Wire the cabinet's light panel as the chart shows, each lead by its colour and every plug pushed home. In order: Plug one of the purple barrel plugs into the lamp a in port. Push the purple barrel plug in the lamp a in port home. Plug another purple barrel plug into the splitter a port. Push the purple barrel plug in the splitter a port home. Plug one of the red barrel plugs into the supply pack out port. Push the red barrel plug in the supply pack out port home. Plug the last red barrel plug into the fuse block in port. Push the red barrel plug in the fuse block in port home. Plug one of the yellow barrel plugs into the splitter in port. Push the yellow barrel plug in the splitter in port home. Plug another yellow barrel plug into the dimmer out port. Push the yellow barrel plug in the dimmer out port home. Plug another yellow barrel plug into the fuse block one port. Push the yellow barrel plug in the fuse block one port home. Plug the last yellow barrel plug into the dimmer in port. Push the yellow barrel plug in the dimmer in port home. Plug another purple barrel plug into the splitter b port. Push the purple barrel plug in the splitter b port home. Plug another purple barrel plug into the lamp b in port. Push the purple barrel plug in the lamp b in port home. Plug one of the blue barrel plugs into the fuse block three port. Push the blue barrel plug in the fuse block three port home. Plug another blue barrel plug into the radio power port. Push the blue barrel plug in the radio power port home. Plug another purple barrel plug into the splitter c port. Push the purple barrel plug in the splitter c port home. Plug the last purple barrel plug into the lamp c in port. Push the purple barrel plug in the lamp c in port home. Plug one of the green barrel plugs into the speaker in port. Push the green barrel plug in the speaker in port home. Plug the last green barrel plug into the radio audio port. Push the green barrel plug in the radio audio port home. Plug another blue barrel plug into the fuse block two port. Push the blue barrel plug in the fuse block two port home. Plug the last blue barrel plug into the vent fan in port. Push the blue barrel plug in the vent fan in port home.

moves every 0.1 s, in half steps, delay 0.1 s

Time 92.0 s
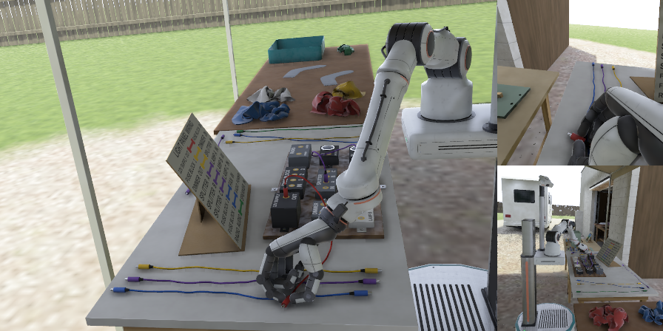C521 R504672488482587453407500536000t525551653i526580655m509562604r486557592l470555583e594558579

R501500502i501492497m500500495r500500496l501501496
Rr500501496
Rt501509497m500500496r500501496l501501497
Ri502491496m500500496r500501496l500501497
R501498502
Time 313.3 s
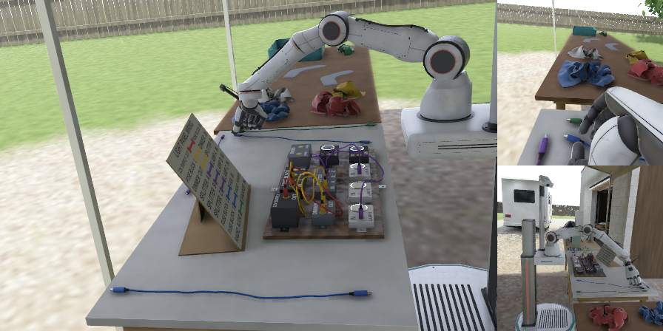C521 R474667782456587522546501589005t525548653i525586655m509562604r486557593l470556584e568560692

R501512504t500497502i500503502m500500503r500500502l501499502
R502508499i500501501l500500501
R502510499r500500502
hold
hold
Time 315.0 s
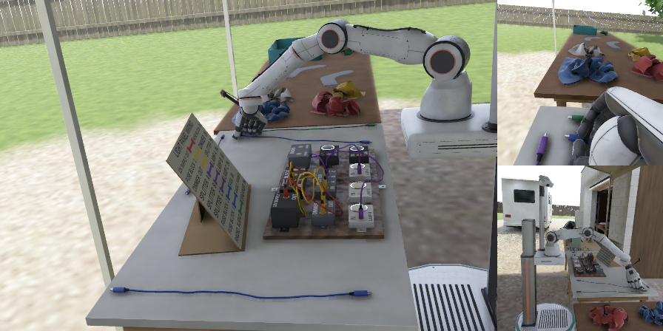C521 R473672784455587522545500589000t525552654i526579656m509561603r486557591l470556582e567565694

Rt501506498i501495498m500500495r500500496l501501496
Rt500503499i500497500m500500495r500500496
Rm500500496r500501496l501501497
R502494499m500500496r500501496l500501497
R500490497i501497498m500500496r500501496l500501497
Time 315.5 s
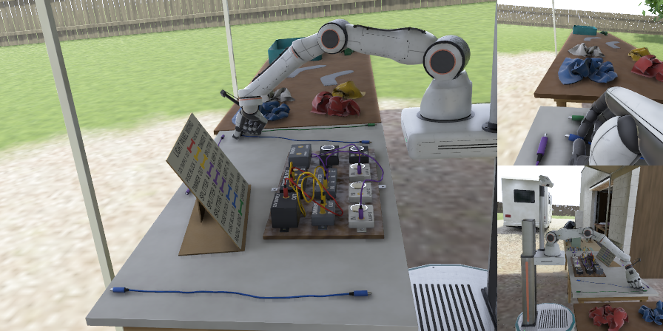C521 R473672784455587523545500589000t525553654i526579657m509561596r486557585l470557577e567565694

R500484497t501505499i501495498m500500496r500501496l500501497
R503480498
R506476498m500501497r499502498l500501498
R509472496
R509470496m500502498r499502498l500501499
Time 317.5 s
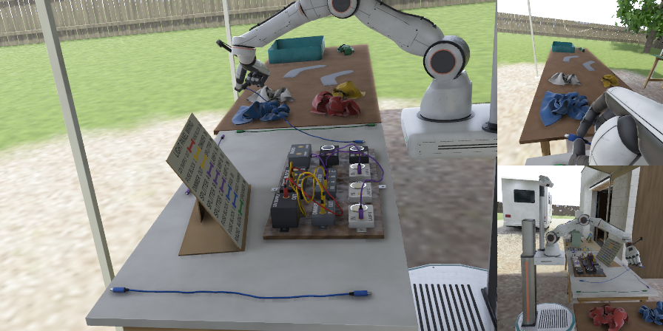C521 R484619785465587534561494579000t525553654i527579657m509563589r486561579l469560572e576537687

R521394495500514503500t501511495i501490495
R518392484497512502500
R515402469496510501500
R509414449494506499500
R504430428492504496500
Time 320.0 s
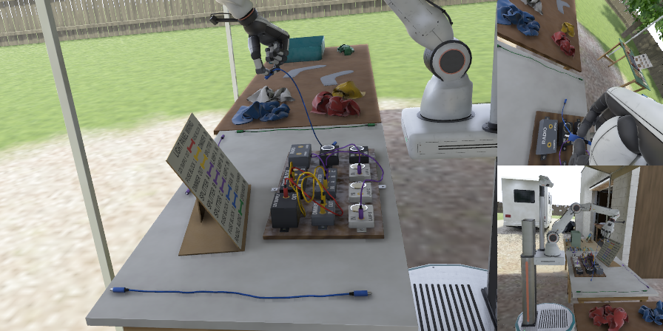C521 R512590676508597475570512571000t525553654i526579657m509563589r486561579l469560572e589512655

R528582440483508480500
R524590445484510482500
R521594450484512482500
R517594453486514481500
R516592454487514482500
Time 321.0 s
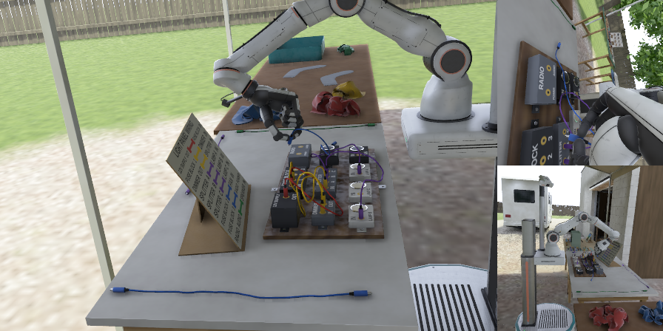C521 R522635648530582450585502553000t525553655i526579657m509563589r486561579l469560572e569533654

R508558484
R506550488
R507534492
R505520496
R503508500
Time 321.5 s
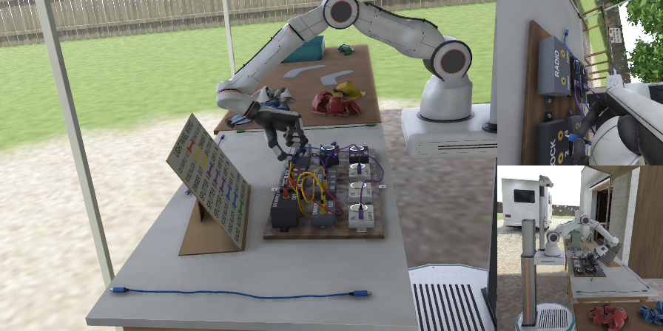C521 R524650643531579448587500550000t525553655i526579657m509563589r486561579l469560572e564540653

Rt502508496i501494497m500501500
Rt502505497i501496498
hold
hold
hold
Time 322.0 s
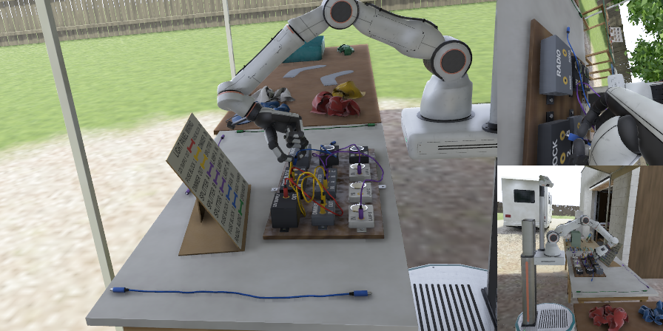C521 R524651643530580448587500550000t526553654i526579657m509564589r486561579l469560572e564541653

hold
hold
hold
R504502499
R505506496
R508508494
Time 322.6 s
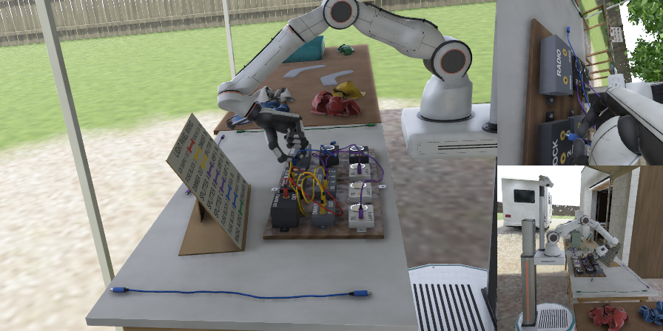C521 R524652643530580448587500550000t526553654i526579657m509564589r486561579l469560572e564541653

R511508495
R512510496500502500500
R507508500497502500500
R502504506488500494500
R497500512479500488500
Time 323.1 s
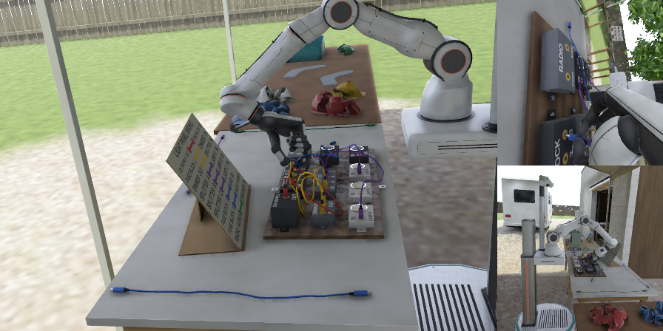C521 R526654642530578446587500549000t526553654i526579657m509564589r486561579l469560572e564541653

R495498516474500484500t500507497
R495498516474500484500t501508496i501494497
R493500515473500483500t501509496i501493497
R494504512475500486500t501510495i501492496
R496506508482502493500t502511495i502491496
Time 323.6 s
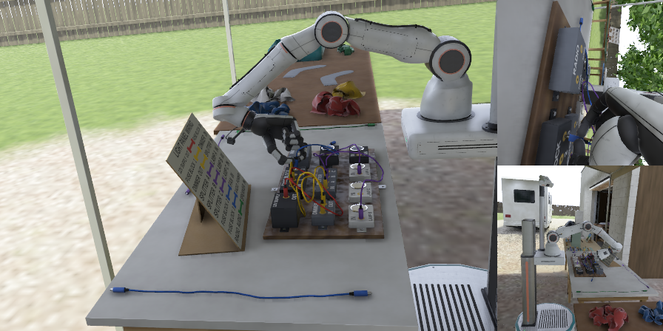C521 R524653645541559430587499550000t525553654i526579657m509564589r486561579l469560572e559555659

R501504504i502490495
Rt502511495
hold
R501502502
hold
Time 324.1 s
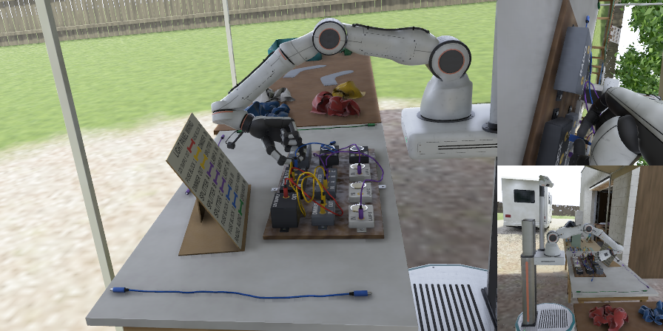C521 R524653645541554427587500549000t524553654i526579657m509564589r486561579l469560572e557560662

hold
R500502500
hold
R500506500
R501508502
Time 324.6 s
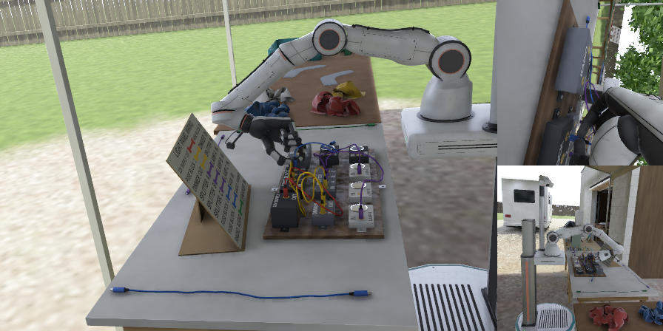C521 R523653645541554427587500549000t524553654i526579657m509564589r486561579l469560572e557560662

hold
hold
hold
hold
R502500499t503510495i502491495
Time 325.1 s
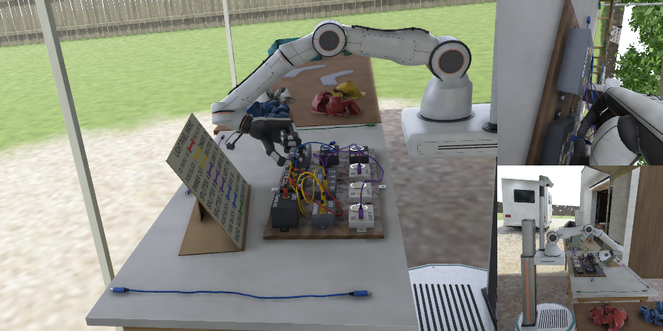C521 R523654645541554427587500549000t524553654i526579657m509564589r486561579l469560572e557561662

Rt501503499i501497499
Rt500499500i500501500
Rt500498500
Rt500497500i500502500
Rt500497500i499503500
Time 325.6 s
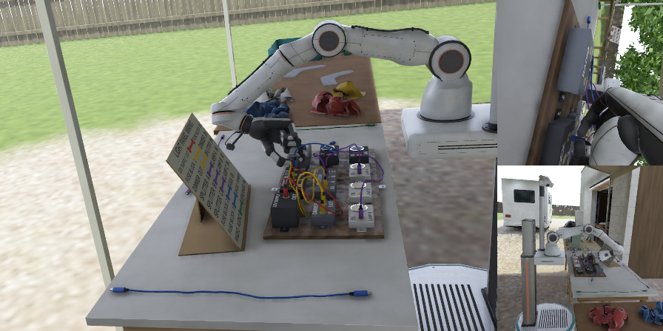C521 R523654645541554427587500549000t524552654i526580657m509564589r486561579l469560572e557561662

Rt500495500i499506500m500499503r500499502l500499502
Rt500497500m500498509r500498506l500498505
Ri500503499m500497510r500498505l501496506
Rm499498510r500498509l501498507
R504498499m499500508r500500506l500500505
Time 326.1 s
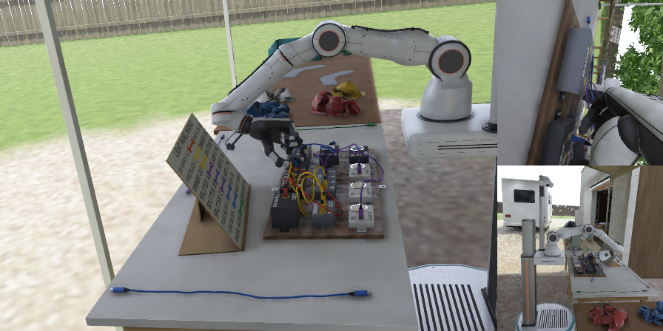C521 R523654645541554427587500549005t524547654i525586657m509561598r486559585l469556577e557561662

R508496494m499501505r500500505l500500504
R510496490m500501503r500500503
Rm500500502r500500503l501500502
R503498498r500499502l501500502
Rr500499502
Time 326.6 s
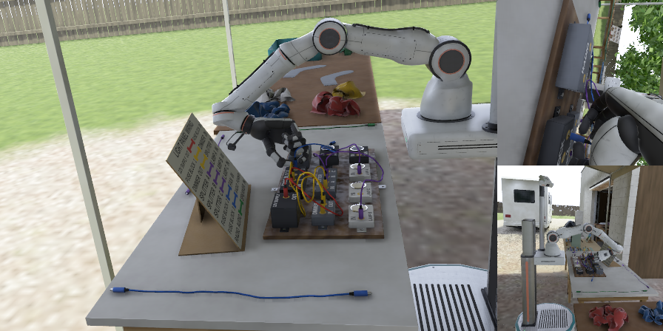C521 R524654644541554427587500549005t524547654i525587657m509561605r486558592l469556583e557560661

Rt500503500i500497500l501499501
Rt500505500i500495500
hold
Rt500503500i500495500
Rt501498500i501495500
Rt501501499i501496498m500501500r500500499
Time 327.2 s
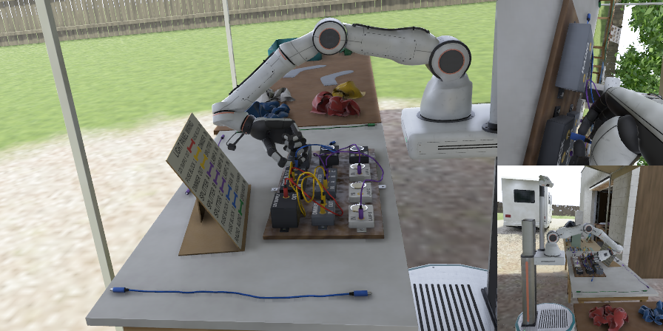C521 R524654643541554427587500549000t524552655i525583657m509561605r486557594l470555584e557560661

Rt502508495i502491494m500500496r500501496l500501497
Rt502516492i502487491m500500495r500500496l501500496
Rt502517492i503486492r500500496l501501496
Ri503486493m500500495r500500496l501501496
Rm500500496r500500496
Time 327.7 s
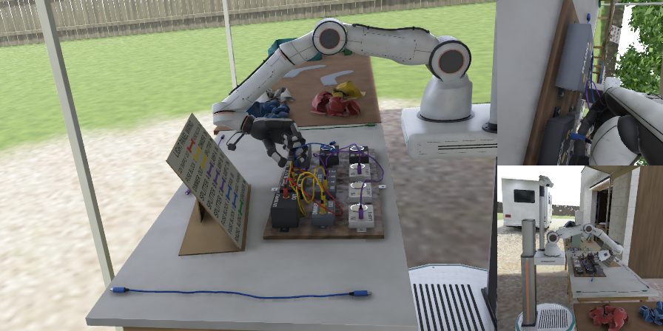C521 R524654643541554427587500549000t525553653i526580655m509561601r486557590l470556581e557560661

Ri502485492m500500496r500501496l500501497
Rm500500496r500501496l500501497
hold
Rm500500496r499501496l500501497
R500500500m500501496l500501497
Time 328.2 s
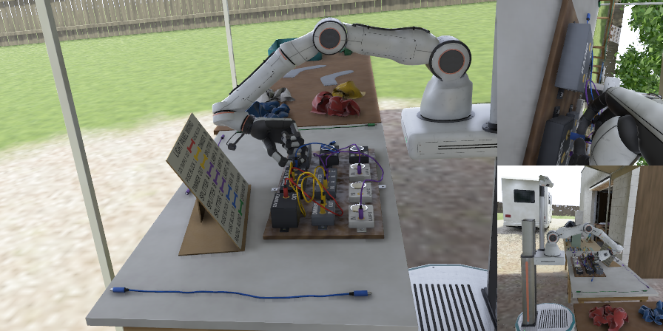C521 R524654644541554427587500549000t525554653i529580656m509562594r486558584l470558576e557559661

R497500500
R497502500500498500500m500502498r500502498l500501498
R497506500
R498508497
R499510496
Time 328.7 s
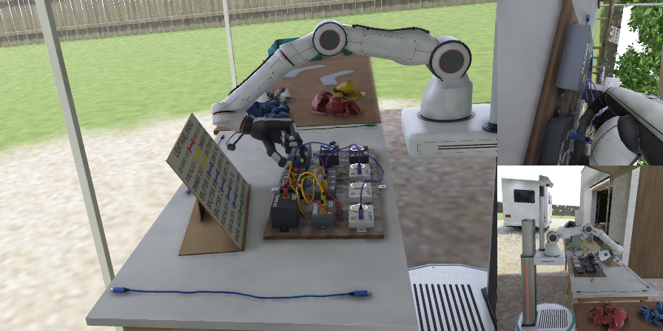C521 R524654644542555427587500549000t525554653i529581656m509564590r486560580l469559572e557561661

R499512496
R500516497
R500516497
hold
hold
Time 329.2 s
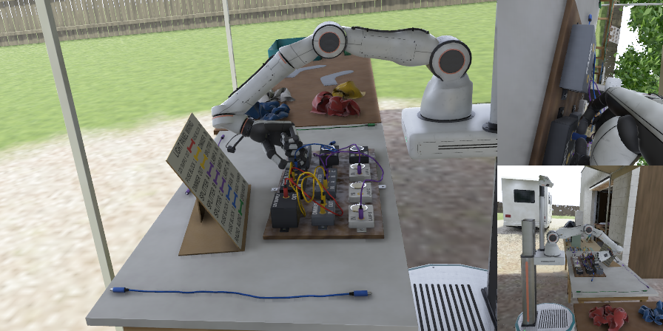C521 R524656644541555427587500549000t523555652i529581656m509564590r486560580l469560572e556562661

hold
hold
R502504499
R503500500t503510495i500487493m500500499r499501499
Rt501504498i500496498m500500499r500501500
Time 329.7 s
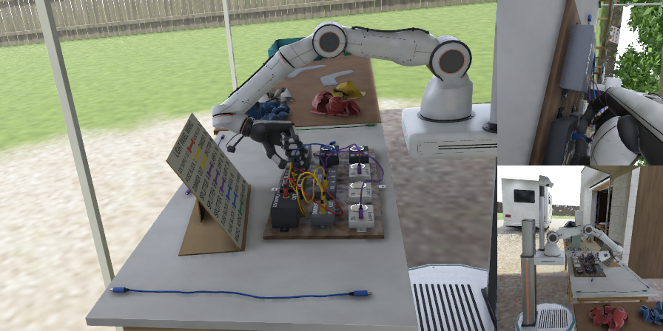C521 R524656644541555427587500549000t523555652i529581656m509564590r486560580l469560572e557562661

R503502500t499500500i500501500m500500501r500499500
Rt500499500i501501500m500500501r500499500
Rt500498500i500502500
Ri500502500
Rt500496500i500504500
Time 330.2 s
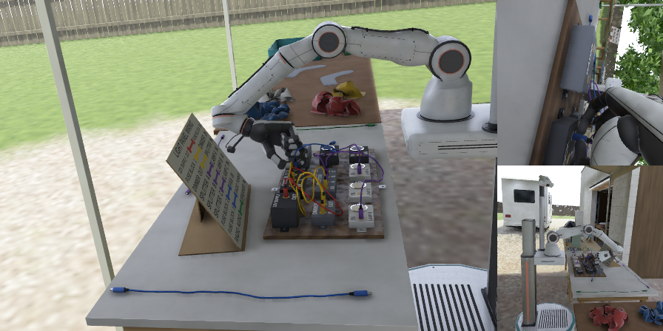C521 R524656644542555427587500550000t523552653i528583656m509564590r486560580l469560572e557562661

hold
Ri500502500r500500501l500500501
Rt501498501i498501500m500498507r500500505l500499502
R501498502t501497501i497502500m500498510r500499505l501497508
R499492508504500502500t501496501i497503500m500498511r500498510l501498505
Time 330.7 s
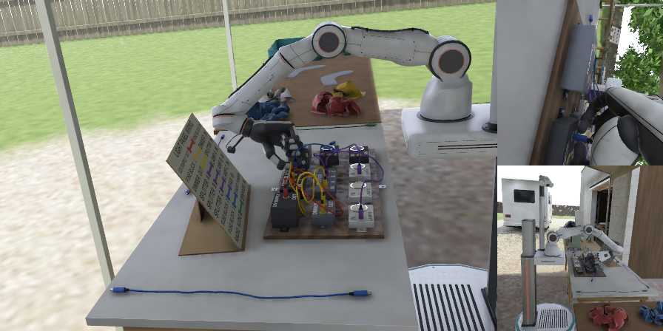C521 R524656644542554427587500550005t523548653i527587656m509562594r486559582l469559574e557562661

R495484516509500506500t501497501m500500508l501498507
R489470525517500510500t501498501m500500505r500499506l501499506
R485458531522502513500r500500503
R482442533526502516500m500500502r500500503
R484430532529504516500
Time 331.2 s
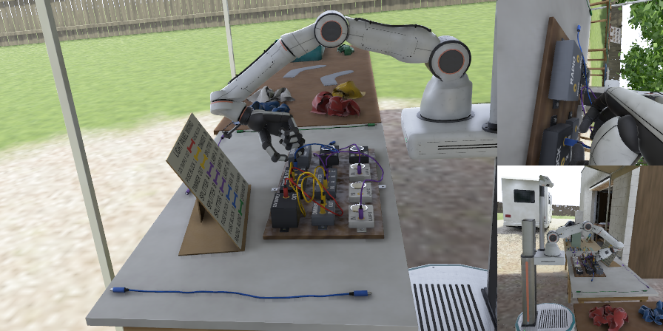C521 R520650650536567435587500549010t524544655i525590656m509561604r486557592l470556584e559554661

R487418529532508516500l500500501
R492412530532510516500
R503418538531514515500
R514430547528518512500
R528450559528520507500
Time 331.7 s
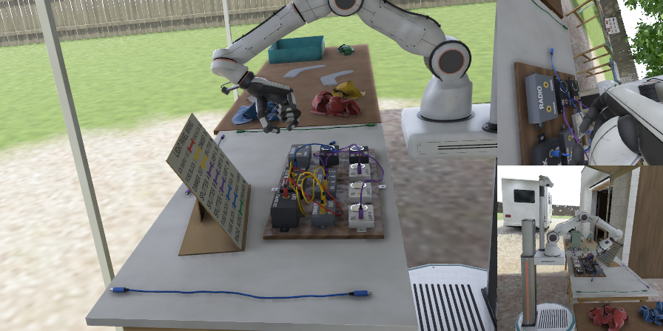C521 R517630660518587455592501539010t524544655i525590656m509561605r486557594l470556585e570533659

R538466569527524503500
R546486573524528500500
R547496575523528498500
R549504573523528498500
R549506573523530498500
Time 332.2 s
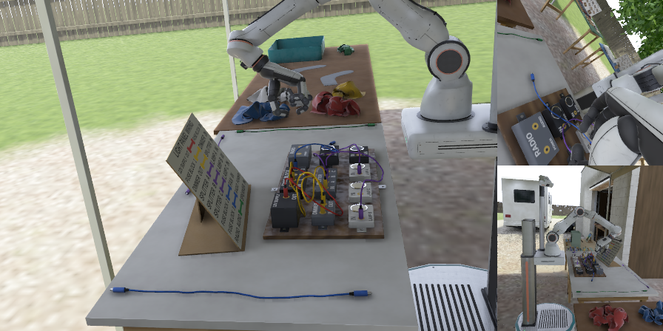C521 R527625680507596474599497515010t524544655i525590656m509561605r486557594l470556585e581520664

R549510571523530498500
R545514569523530498500
R545520569522530496500
R544524567522530496500
R542530564522530496500
